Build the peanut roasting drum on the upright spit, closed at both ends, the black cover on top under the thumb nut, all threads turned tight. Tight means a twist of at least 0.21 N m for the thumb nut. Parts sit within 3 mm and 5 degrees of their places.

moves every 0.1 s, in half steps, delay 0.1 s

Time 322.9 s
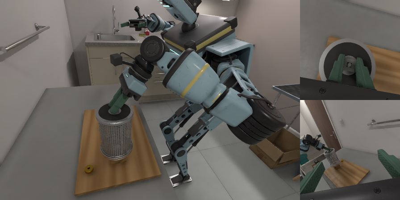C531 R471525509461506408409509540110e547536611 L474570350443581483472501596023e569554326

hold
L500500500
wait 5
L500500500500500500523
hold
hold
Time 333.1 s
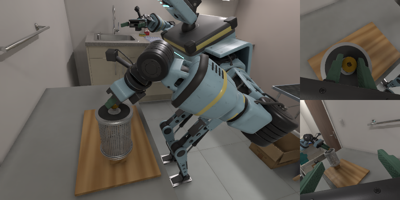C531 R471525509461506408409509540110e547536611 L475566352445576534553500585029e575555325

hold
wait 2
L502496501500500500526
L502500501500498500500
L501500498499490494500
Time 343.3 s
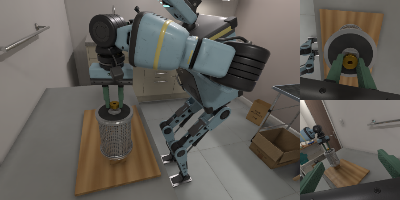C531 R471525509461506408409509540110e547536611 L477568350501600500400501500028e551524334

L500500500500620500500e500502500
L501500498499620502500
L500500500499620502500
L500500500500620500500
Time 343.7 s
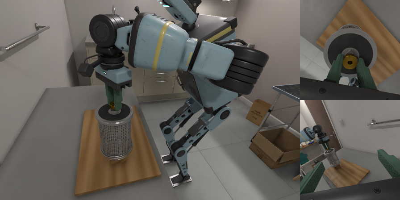C531 R471525509461506408409509540110e547537611 L477568350501600499437501578028e551526334

L498500499500620500500
L498502499502620501500e501504498
L500502500500618500500
L500502500500620500500
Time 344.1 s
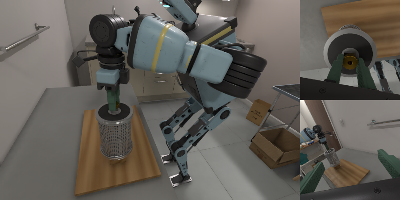C531 R471525509461506408409509540110e547536611 L477568350500600499521501598027e550528333

L500502500500620500500
L500502500500620500500e501506498
L500502500500620500500
L500502500500620500500
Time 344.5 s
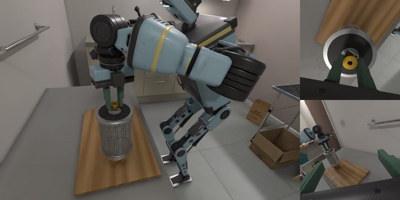C531 R471525509461506408409509540110e547536611 L477568350500600499589500545027e550529333

L500502500500620500500e501506498
L500502500500620500500
L500502500500618500500
L500502500500616500500e501506498
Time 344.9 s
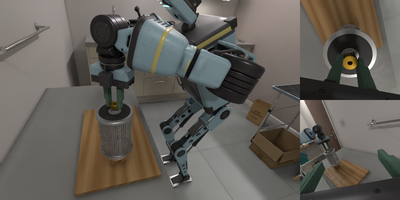C531 R471525509461506408409509540110e547537611 L477568350500600500591500458027e550530333

L500502500500614500500
L500502500500614500500
L500502500502606501500e500500500
L500502500502590501500
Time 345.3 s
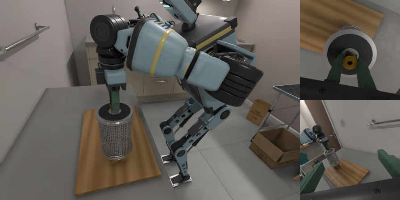C531 R471525509461506408409509540110e547536611 L477568350500600500529500404027e550532333

L500502500500560500500
L500502500500528500500
hold
hold
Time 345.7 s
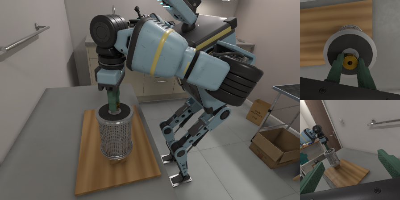C531 R471525509461506408409509540110e547537611 L477568350500600500493500400027e550532333

L500502500500466500512
L500502500500432500500
L500500500502408501500
L500498500502394501500
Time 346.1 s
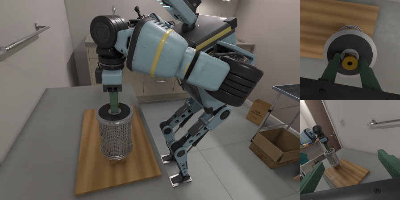C531 R471525509461506408409509540110e547537611 L477568350500600500525500403039e550532333

L500500500500386500500e502490501
L499500502501386498500
L499498502500384500500
L500500500500382500500
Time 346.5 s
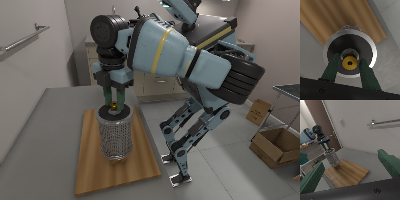C531 R471525509461506408409509540110e547537611 L477568350499600500589501454039e550531333

L500500500500380500500e502492501
L500500500500380500500
L500500500500380500500
L500500500500380500500e500488503
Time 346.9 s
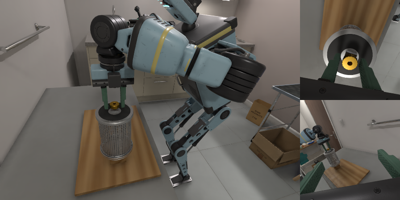C531 R471525509461506408409509540110e547536611 L477568350500600499592501540039e550530333

L500500500500380500500
L500498500500380500500
L500500500502380501500
L500500500500380500500e503488502
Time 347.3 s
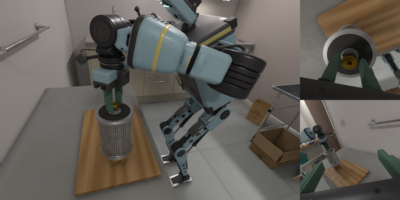C531 R471525509461506408409509540110e547537611 L477568350500600499526501597039e550528333

L501500498501380498500
L500500500500382500500
L500502500500382500500
L500500500500380500500
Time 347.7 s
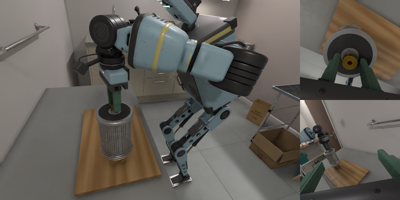C531 R471525509461506408409509540110e547537611 L477568350501600500450500587039e551526334

L500500500500380500500e503488502
L500500500501380498500
L499498502500380500500
L500500500500382500500
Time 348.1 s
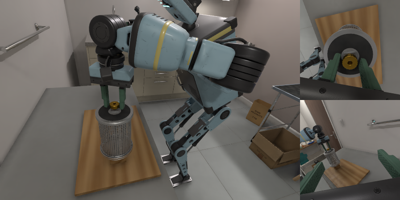C531 R471525509461506408409509540110e547537611 L477568350501600501400501504039e551525334

L500500500500396500500e503488502
L500500500501414498476
L499500502500472500500
L500500500500538500500
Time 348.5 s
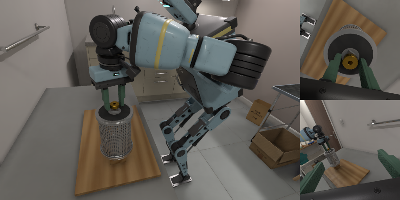C531 R471525509461506408409509540110e547536611 L477568350500600501420501439029e552523334

L500500500500584500500
L500500500500608500500
L500500500500618500500e497502500
L500500500500620500500
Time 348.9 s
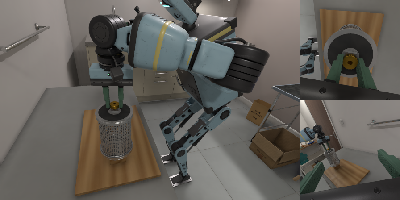C531 R471525509461506408409509540110e547536611 L477568350501600500400501500027e551525334

L500500500499620502500
L500500500500620503500
L500500500502620501500
L500500500500620500500e498506499
